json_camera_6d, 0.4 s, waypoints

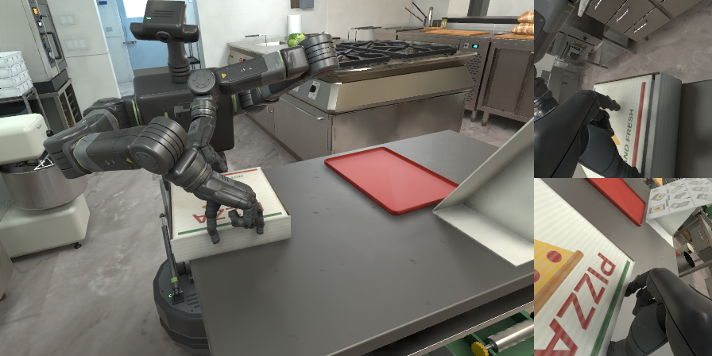R -56 104 639, 8 91 40, 97 -17 18, 48, tips 14 4 124, 15 90 126, 6 44 72, -10 40 63, -21 39 57. L -139 -3 807, 40 88 26, 48 -44 76, 67, tips 11 7 124, 16 -106 124, 6 -44 74, -10 -40 66, -21 -39 60. Base. Camera 1279, -6 -89 -46
{"right": {"position": [-0.056, 0.104, 0.639], "rotation": [-0.230, -0.370, 0.900, 0.970, -0.165, 0.180], "gripper": 0.048, "thumb": [0.014, 0.004, 0.124], "index": [0.015, 0.090, 0.126], "middle": [0.006, 0.044, 0.072], "ring": [-0.010, 0.040, 0.063], "little": [-0.021, 0.039, 0.057]}, "left": {"position": [-0.139, -0.003, 0.807], "rotation": [-0.780, 0.183, 0.599, 0.479, -0.441, 0.759], "gripper": 0.067, "thumb": [0.011, 0.007, 0.124], "index": [0.016, -0.106, 0.124], "middle": [0.006, -0.044, 0.074], "ring": [-0.010, -0.040, 0.066], "little": [-0.021, -0.039, 0.060]}, "base": [0.000, 0.000, 0.000]}

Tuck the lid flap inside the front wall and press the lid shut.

{"right": {"position": [-0.056, 0.104, 0.639], "rotation": [-0.229, -0.369, 0.901, 0.970, -0.165, 0.179], "gripper": 0.049, "thumb": [0.015, 0.004, 0.124], "index": [0.015, 0.090, 0.126], "middle": [0.006, 0.044, 0.072], "ring": [-0.010, 0.040, 0.065], "little": [-0.021, 0.039, 0.058]}, "left": {"position": [-0.140, -0.003, 0.815], "rotation": [-0.781, 0.126, 0.611, 0.474, -0.517, 0.713], "gripper": 0.071, "thumb": [0.015, 0.012, 0.123], "index": [0.018, -0.105, 0.124], "middle": [0.006, -0.044, 0.074], "ring": [-0.010, -0.040, 0.066], "little": [-0.021, -0.039, 0.059]}, "base": [0.000, 0.000, 0.000]}
